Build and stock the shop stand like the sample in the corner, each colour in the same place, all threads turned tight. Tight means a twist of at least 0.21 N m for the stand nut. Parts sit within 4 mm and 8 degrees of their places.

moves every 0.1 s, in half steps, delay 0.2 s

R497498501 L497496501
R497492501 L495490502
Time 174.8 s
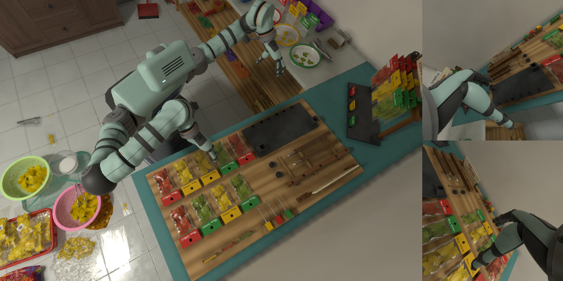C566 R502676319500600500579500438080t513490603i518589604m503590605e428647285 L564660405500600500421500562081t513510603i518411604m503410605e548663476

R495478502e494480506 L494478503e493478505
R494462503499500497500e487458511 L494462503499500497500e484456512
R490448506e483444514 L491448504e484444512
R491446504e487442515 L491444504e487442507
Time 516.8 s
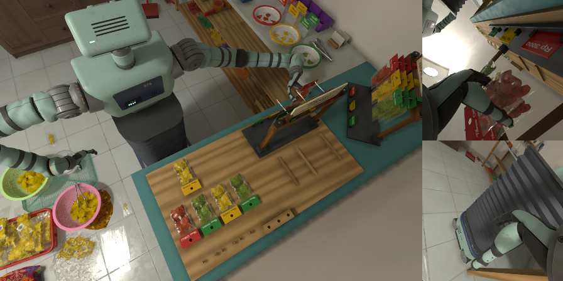C566 R351762334500600499547501588080t513490603i518589604m503590605e316651314 L615696401552503415585499552077t513508604i518417605m504419606e541692450

L505482491
L508492486500500500500
L509496480
L514498471
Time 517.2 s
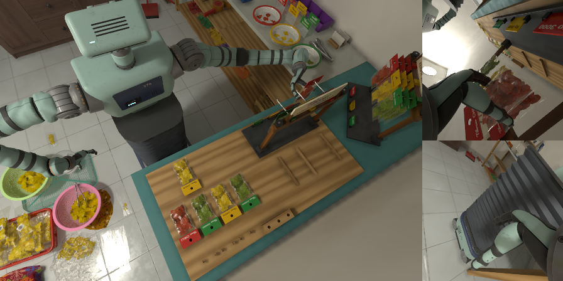C566 R351762334500600499547501588080t513490603i518589604m503590605e316651314 L616692399552503415585499552077t514507604i517416605m503419605e542691449

L520498465
L517500470t499493501i501506501
L510500483
L502498492
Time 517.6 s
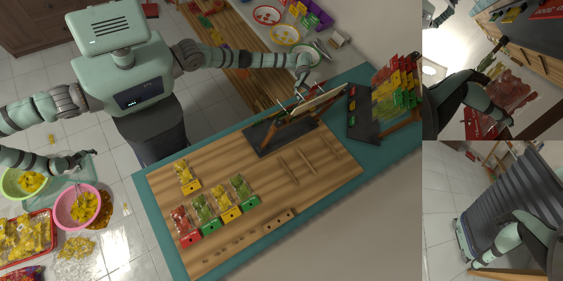C566 R351762334500600499547501588080t513490603i518589604m503590605e316651314 L620692392552503414586499552077t514507604i517416605m503419605e546689443

hold
hold
hold
hold
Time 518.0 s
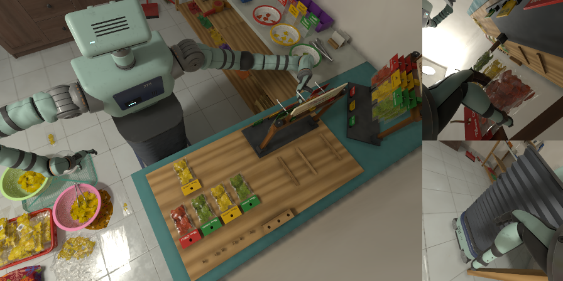C566 R351762334500600499547501588080t513490603i518589604m503590605e316651314 L621692391552503415586499552076t513507604i518417605m503419605e546689442

L499500502
L501502503t500495502i499504501
L499500502t500498500i500501500m500501500
Lt501500500i500499500m500499500
Lt501501500m500498500
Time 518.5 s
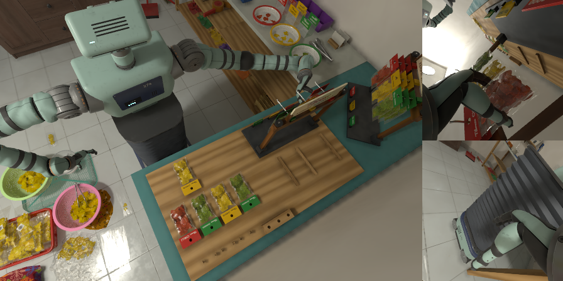C566 R351762334500600499547501588080t513490603i518589604m503590605e316651314 L621693391552503415585499552077t512508604i518417605m503419605e547689442

Lt501502500i500498500m500497500
Lt500502500i500498500m500497500
L498498503t500504499i500495499m500493500
L493496512t500505498i500494498m500491499
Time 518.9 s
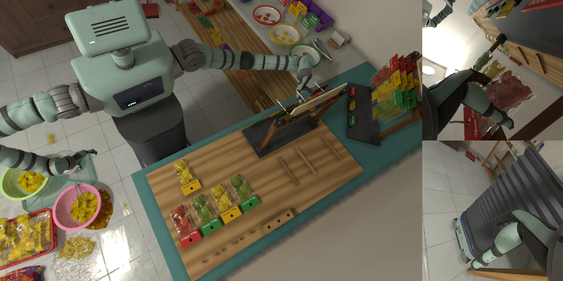C566 R351762334500600499547501588080t513490603i518589604m503590605e316651314 L621693391552503415585499552081t513510603i518414605m503417606e547689442

L484496525t500503498m500493498
L475496541
L468496553i500499499
L469496551e472514534
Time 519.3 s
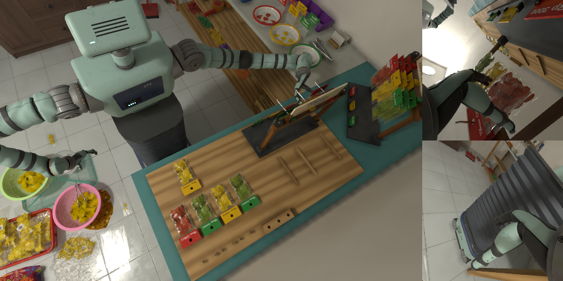C566 R351762334500600499547501588080t513490603i518589604m503590605e316651314 L617693397552503415585499552081t513514601i518409603m503408604e544690447

L474498543
L485496523
hold
hold
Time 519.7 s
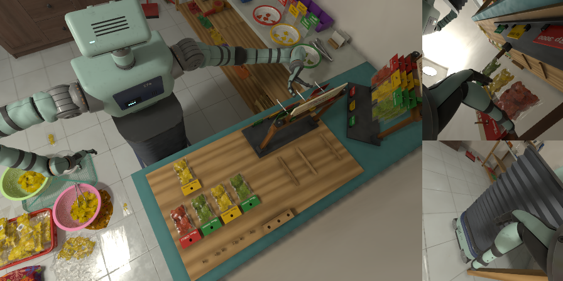C566 R351762334500600499547501588080t513490603i518589604m503590605e316651314 L613693405552503415585499552081t512514601i518411604m503408604e539692453

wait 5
L497496501
hold
hold
hold
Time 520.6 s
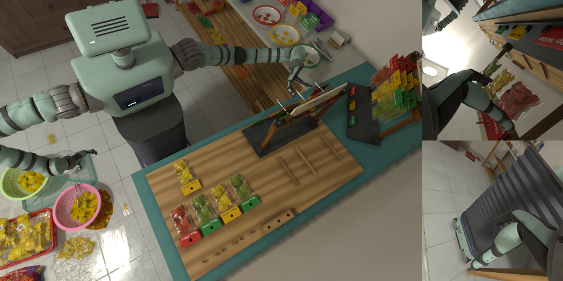C566 R351762334500600499547501588080t513490603i518589604m503590605e316651314 L613693405552503415585499552081t512514601i518411604m503408604e539692453

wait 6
L477506496507502504500
L454514488514504508500t500499501i500498499
L434520470519504511500
L422526452524504514500
L417528444528506516500e455534514
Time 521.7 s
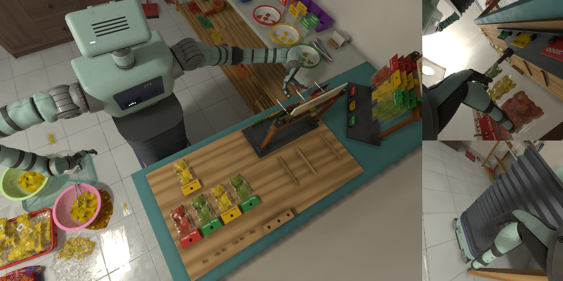C566 R351762334500600499547501588080t513490603i518589604m503590605e316651314 L604697401550514415586499550081t512513602i518412604m503408604e532697457

L413526442528506516500
L413526442528504516500
L413526442526504515500
L414524440526504515500e479518500
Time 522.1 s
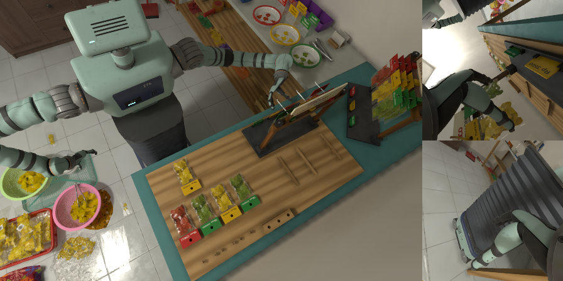C566 R351762334500600499547501588080t513490603i518589604m503590605e316651314 L585704388545538419588498548081t512513602i518412605m503408604e523703461

L414524440526502515500
L416522437526502515500
L417522435523502515500
L418520433523502515500
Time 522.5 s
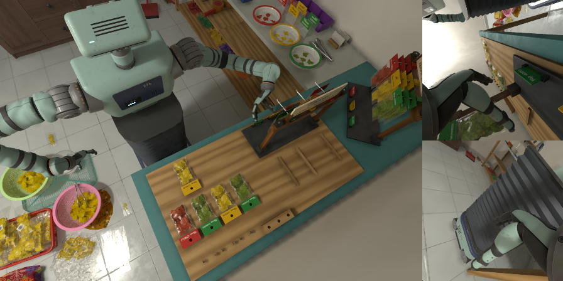C566 R351762334500600499547501588080t513490603i518589604m503590605e316651314 L567711375539557428588498547081t512513602i518412605m503408604e520706460

L422520431526502515500e525510464
L426518424524502514500
L430518420524502514500
L434516417524502514500
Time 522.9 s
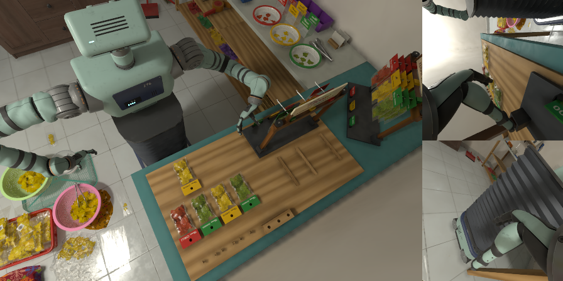C566 R351762334500600499547501588080t513490603i518589604m503590605e316651314 L547717357531575442589499546081t512513602i518412605m503408604e525709453

L438514415525500516500
L442512410526500515500
L448510404526502515500e540502380
L457508400528500516500
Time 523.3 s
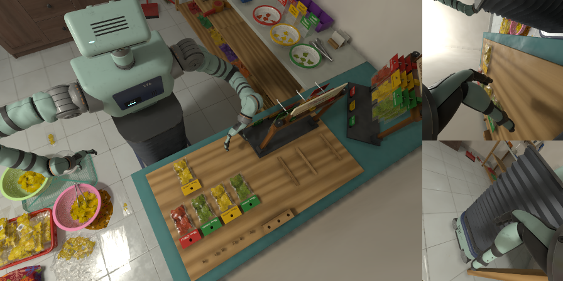C566 R351762334500600499547501588080t513490603i518589604m503590605e316651314 L535721341523587456589500546081t512513602i518412605m503408604e535709434

L464508397530500517500
L472506395530500517500
L477502393531498518500
L485498395532498516500
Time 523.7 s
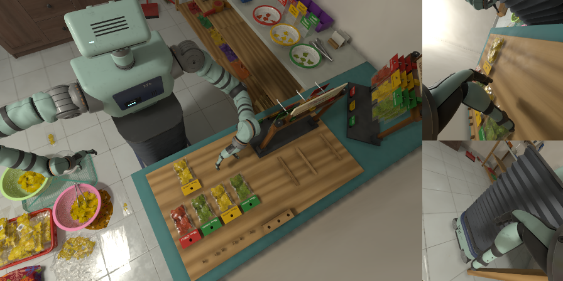C566 R351762334500600499547501588080t513490603i518589604m503590605e316651314 L527723318512596476589501546081t512513602i518412604m503408604e541706405

L491496397532498516500
L496494401531496518500
L500492410530494517500
L501492432523494513500
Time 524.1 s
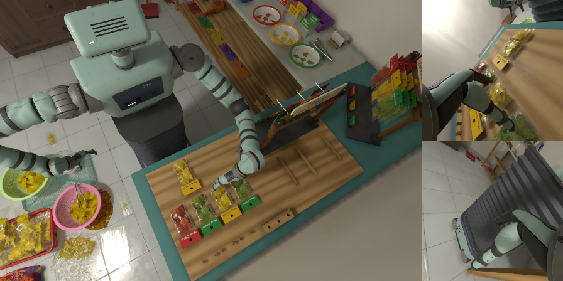C566 R351762334500600499547501588080t513490603i518589604m503590605e316651314 L524724296498600502588501547081t512512602i518412604m503408604e538694375

L499492456517496507500
L500492479508498502500
hold
hold
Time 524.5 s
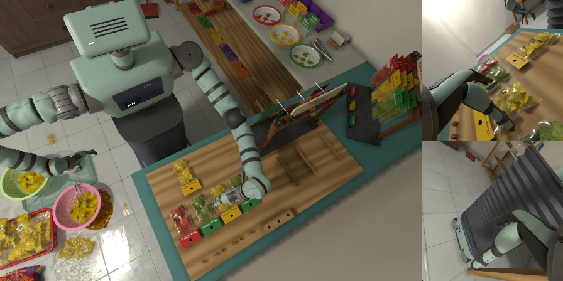C566 R351762334500600499547501588080t513490603i518589604m503590605e316651314 L523723285491598515587500550081t512512602i518411604m503408604e532683359

hold
hold
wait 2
L503498504
hold
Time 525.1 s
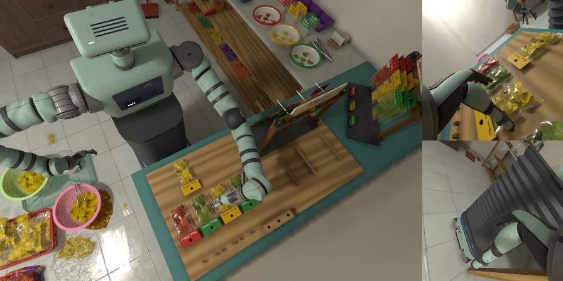C566 R351762334500600499547501588080t513490603i518589604m503590605e316651314 L523723285492599515587500550081t512512602i518411604m503408604e532683359

hold
L500496504
hold
L500506504
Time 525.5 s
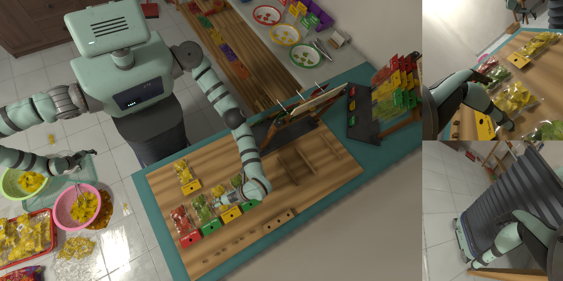C566 R351762334500600499547501588080t513490603i518589604m503590605e316651314 L524723286492599515587500550081t513512602i518411604m503408604e532683359

L499522506
L499534506
L499538506
L500536504502500501500t500497502i500502501m500504502
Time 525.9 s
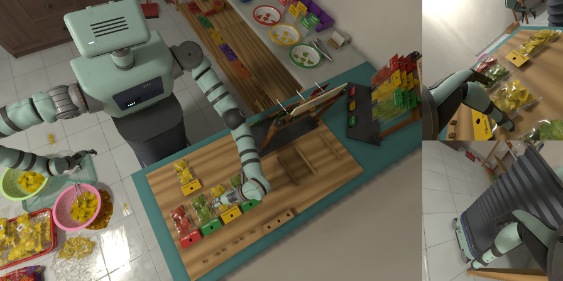C566 R351762334500600499547501588080t513490603i518589604m503590605e316651314 L523728286492599515587500550081t513512602i518410604m503408604e531685359

L500528504t500493502i500503501m500501500
L500516504t500495502m500501501
L501506503498502499500i500505501m500504501
Lt500496501i500502501
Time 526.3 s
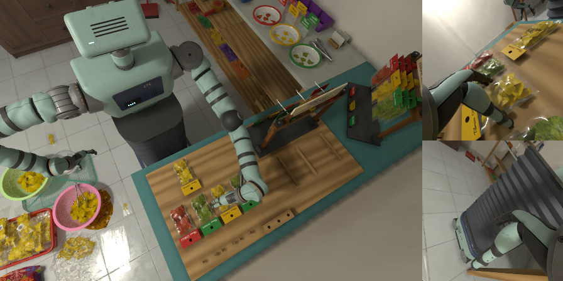C566 R351762334500600499547501588080t513490603i518589604m503590605e316651314 L523735286491598516587500550081t513507604i518413605m503410604e529687358

L501498503500500500500t500494500i500501500
L500498504500498500500t500499500m500505500
hold
L501496503m500500499
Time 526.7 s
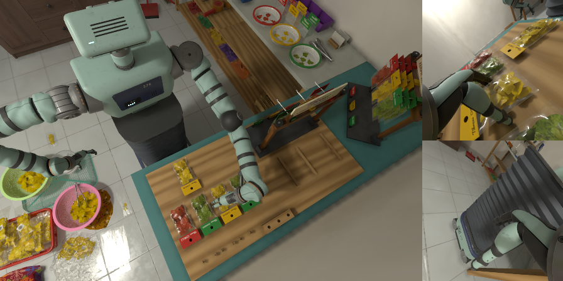C566 R351762334500600499547501588080t513490603i518589604m503590605e316651314 L523735286491598515587500550079t513505604i518413605m503414606e529687358

Lt500493501i500504501m500499500
Lt500489502i500506502
Lm500501501
Lt500492501i500507501m500503500
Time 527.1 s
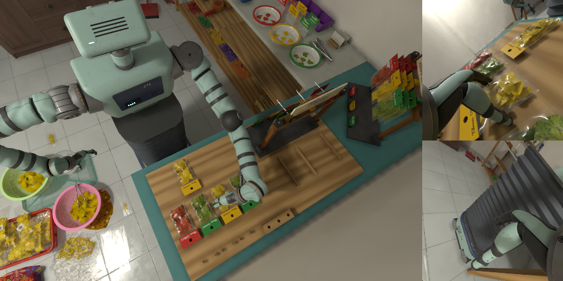C566 R351762334500600499547501588080t513490603i518589604m503590605e316651314 L523735286491598515587500550078t513505604i518414605m503414605e529687358

L500486504t500493501
L500466504
L503440504500502500500e510486499
L511416504498504499500e515472497
